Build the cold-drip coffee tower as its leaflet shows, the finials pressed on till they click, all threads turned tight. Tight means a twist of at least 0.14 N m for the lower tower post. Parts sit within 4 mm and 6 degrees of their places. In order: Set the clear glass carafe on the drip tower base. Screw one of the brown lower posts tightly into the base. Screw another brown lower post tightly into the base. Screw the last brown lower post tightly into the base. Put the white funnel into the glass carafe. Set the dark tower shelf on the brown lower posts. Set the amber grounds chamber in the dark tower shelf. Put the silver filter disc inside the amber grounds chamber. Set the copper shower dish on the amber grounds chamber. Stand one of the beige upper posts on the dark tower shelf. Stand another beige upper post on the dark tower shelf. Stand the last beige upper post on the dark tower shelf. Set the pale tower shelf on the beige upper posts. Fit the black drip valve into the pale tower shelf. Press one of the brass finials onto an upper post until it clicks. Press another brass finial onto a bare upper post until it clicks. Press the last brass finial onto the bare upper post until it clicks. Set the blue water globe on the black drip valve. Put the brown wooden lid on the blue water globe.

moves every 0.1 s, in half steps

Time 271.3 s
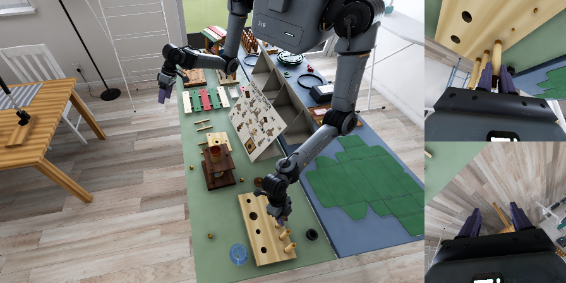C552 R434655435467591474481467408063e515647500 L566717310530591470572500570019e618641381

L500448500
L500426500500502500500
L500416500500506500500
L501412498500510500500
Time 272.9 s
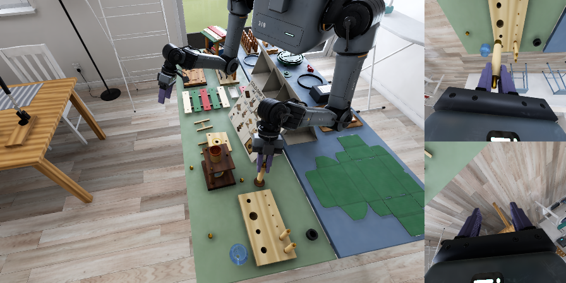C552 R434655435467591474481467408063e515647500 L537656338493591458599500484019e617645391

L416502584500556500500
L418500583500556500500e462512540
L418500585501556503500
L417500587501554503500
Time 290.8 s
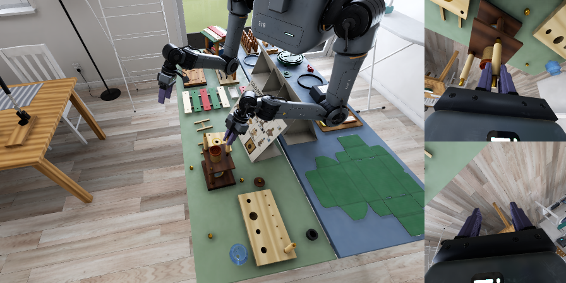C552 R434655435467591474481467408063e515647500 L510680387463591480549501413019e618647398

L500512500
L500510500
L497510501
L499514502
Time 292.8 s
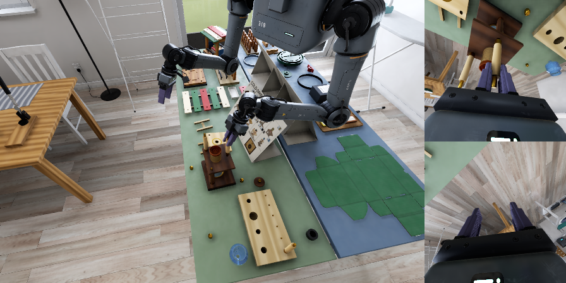C552 R434655435467591474481467408063e515647500 L510681386463591480549501413019e619646397

L501506498
hold
L499506497
L499506497
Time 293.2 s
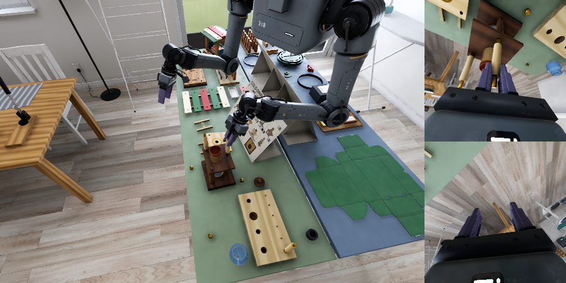C552 R434655435467591474481467408063e515647500 L510681386463591481548501412019e618646398

L498506499
L497506501
hold
L499506502
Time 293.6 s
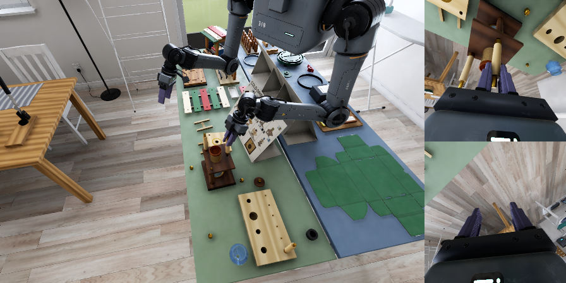C552 R435655435467591474481467408063e515647500 L510681386464591480549500413019e618646397

L501506503
L503506503
hold
L504506501
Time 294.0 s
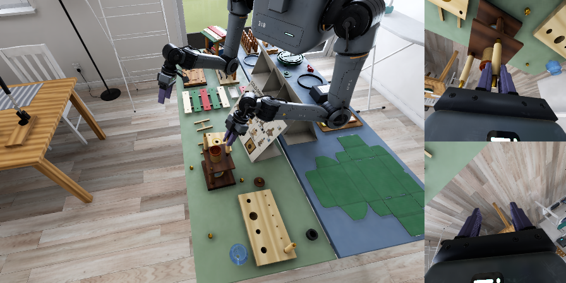C552 R434655435467591474481467408063e515647500 L510681387463591479549500413019e619646396

L504508501
L506508500
L504508499
L503508497
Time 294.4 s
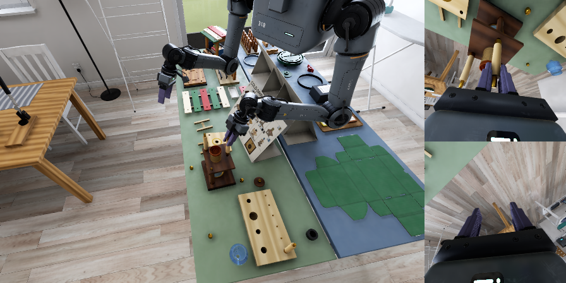C552 R434655435467591474481467408063e515647500 L510681387462590480548501412019e620646396

L503508497
L504508495
hold
L502508494
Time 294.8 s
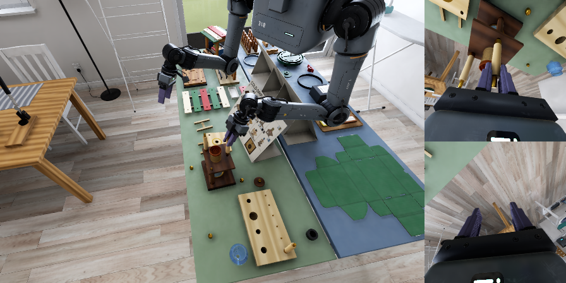C552 R434655435467591474481467408063e515647500 L510681386462591481548502412019e619646398

L499506496
L497506495
L503504497
L504504499
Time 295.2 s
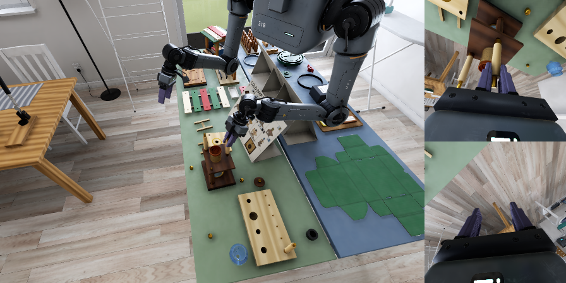C552 R434655435467591474481467408063e515647500 L510682386463591481549501413019e619646398

L504504499
L502506501
L500506500500500500500
L500506500
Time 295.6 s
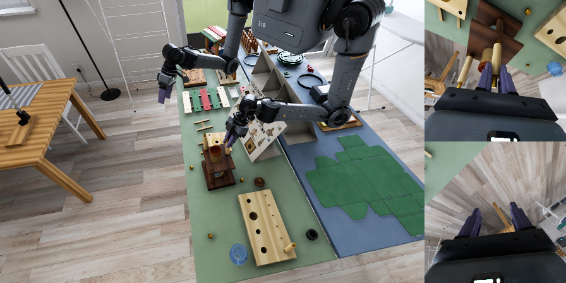C552 R434655435467591474481467408063e515647500 L510683386462591481549502413019e620646397

L500506500501500503500
L500506500501500503500
L499508502
L498506499
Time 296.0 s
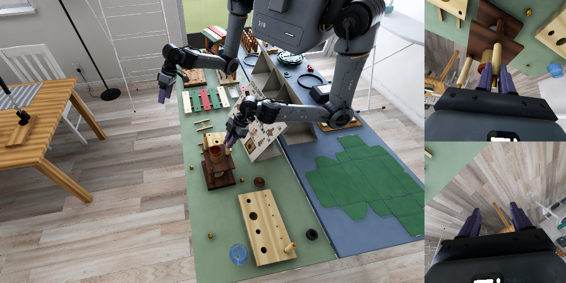C552 R435655435467591474481467408063e515647500 L510684386461590481548502412019e620645395

L499506502
L500506500
L500508500
hold
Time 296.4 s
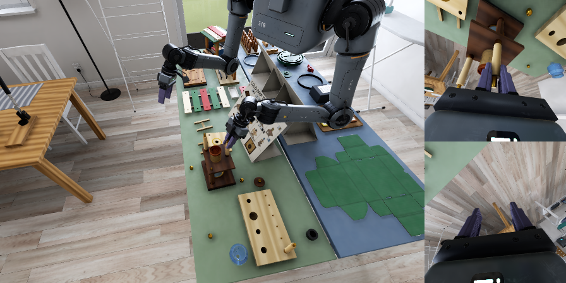C552 R434655435467591474481467408063e515647500 L510685386461590481549502413019e620645395

L502508501500500500500
hold
L502506501499500497500
hold
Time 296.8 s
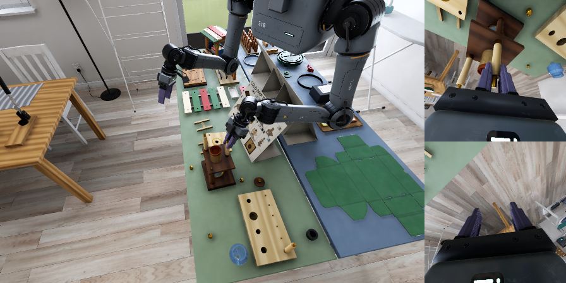C552 R434656435467591474481467408063e515647500 L510685386461590480549502413019e620645394

hold
L502500501500500500500
hold
L500500500
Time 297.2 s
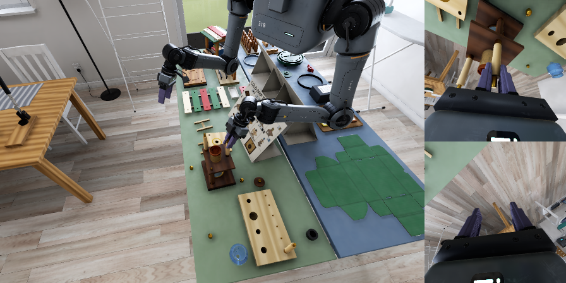C552 R435656435467591474481467408063e515647500 L510685386462590480549501413019e620645394

hold
hold
L500500500500500500515
hold
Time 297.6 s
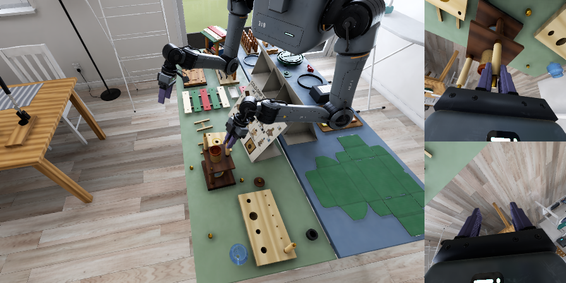C552 R434655435467591474481467408063e515647500 L510685386462590480549501413019e620645394

hold
hold
hold
hold
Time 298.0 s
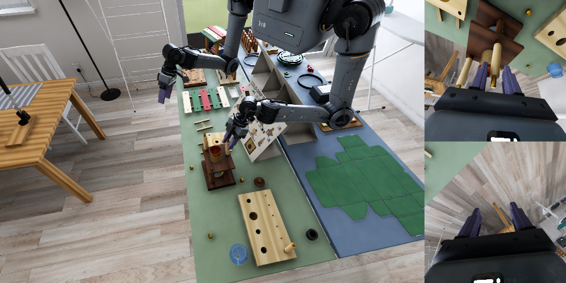C552 R434655435467591474481467408063e515647500 L510685386462590480549501413034e620645394

hold
hold
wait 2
L500496500
hold
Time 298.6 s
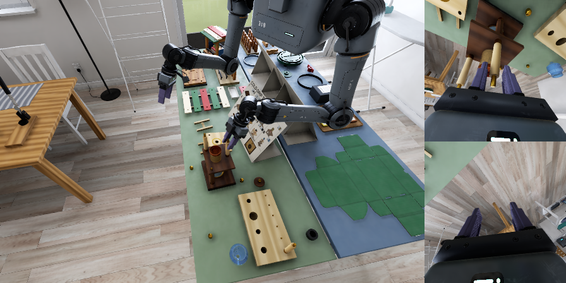C552 R434655435467591474481467408063e515647500 L510684386462590480549501413034e620645394

hold
hold
L500488500500500500504
L499472502
L499452502
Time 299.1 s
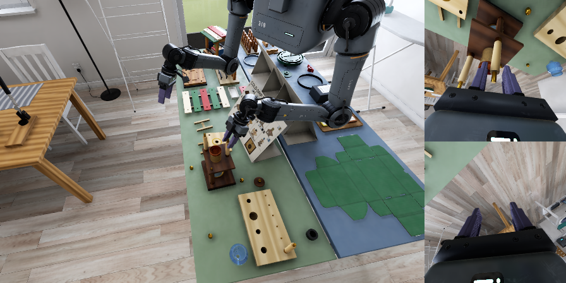C552 R434655435467591474481467408063e515647500 L510681386462590480549501413034e620646397

L498438499
L501448498
L503464497
L509482486500496500500
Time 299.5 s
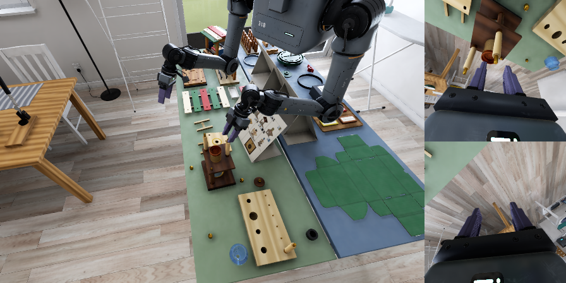C552 R434655435467591474481467408063e515647500 L510670386462590480549502413038e616648406

L516494470500492500500
L529500449498488499500
L539500431498484499500
L548500417500478500500
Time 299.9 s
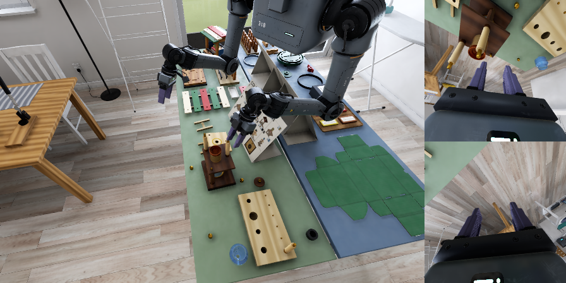C552 R435655435467591474481467408063e515647500 L516669375464590477556501417038e619648409

L553500408500474500500
L557500403500472500500
L557500401500470500500
L557500401498468499500
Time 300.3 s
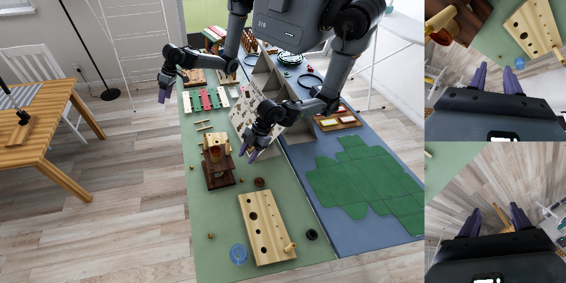C552 R434655435467591474481467408063e515647500 L529669354469590470572502431038e618648415

L556498398498466499500
L558498399499466497500
L557500403499466497500
L557498401498464499500
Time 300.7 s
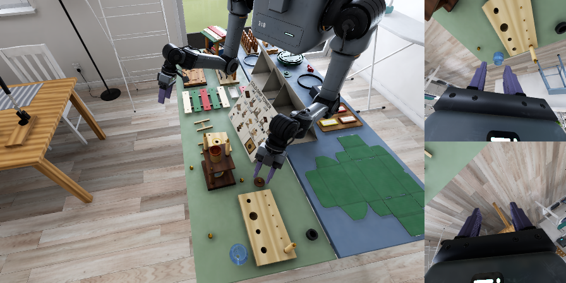C552 R434655435467591474481467408063e515647500 L542669332479591463588501452038e616648410

L559500401500464500500
L559504403500468500500
L557510403498470499500
L557528403499472497500
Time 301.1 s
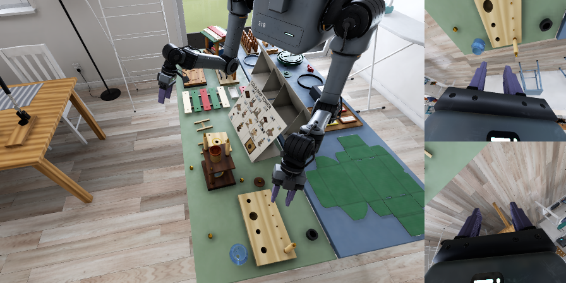C552 R434655435467591474481467408063e515647500 L555670310489591459597501476038e614647401

L556550405501474498500
L554570412500476500500
L546582422498480499500
L536584442498486499500e514488463
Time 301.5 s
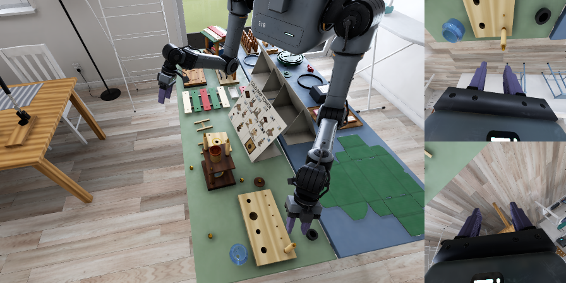C552 R435655435467591474481467408063e515647500 L566685290497591458600500494038e614645390

L523578461498490499500
L512560481
L502538494
L497518501
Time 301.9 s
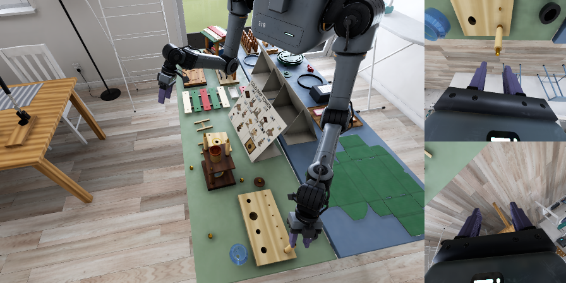C552 R434655435467591474481467408063e515647500 L570698284499591458600500498038e616644386

L499506502500500500500
hold
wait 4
L497502501
hold
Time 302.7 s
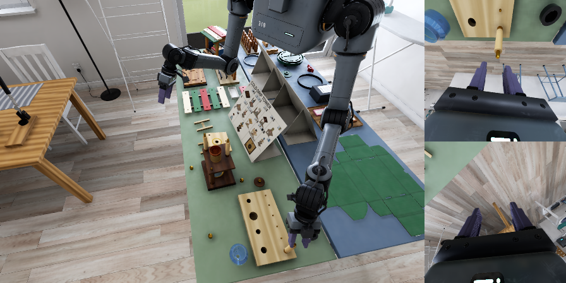C552 R434655435467591474481467408063e515647500 L570699285499591458600500498038e616644386

hold
hold
L503506499
L504514499
L504526501
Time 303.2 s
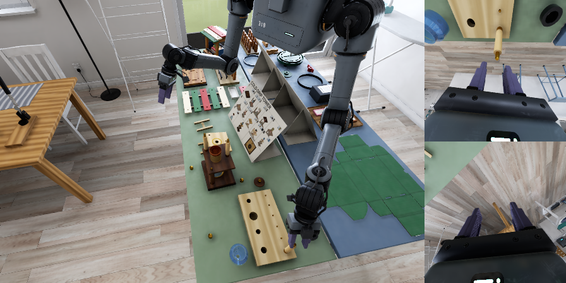C552 R434655435467591474481467408063e515647500 L570700285499591458600500498038e616644386

L502538501
L502544501
L500546500
L499546502
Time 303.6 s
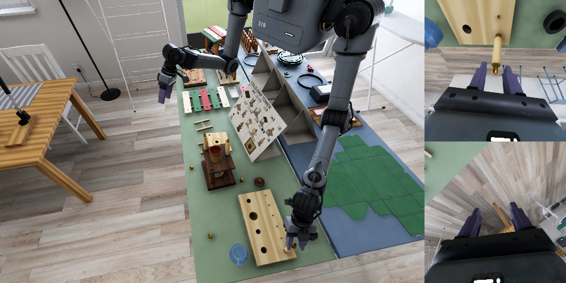C552 R434655435467591474481467408063e515647500 L570711285499591458600500498038e615643385

L500540500
L500530500
L500518500
L500508500
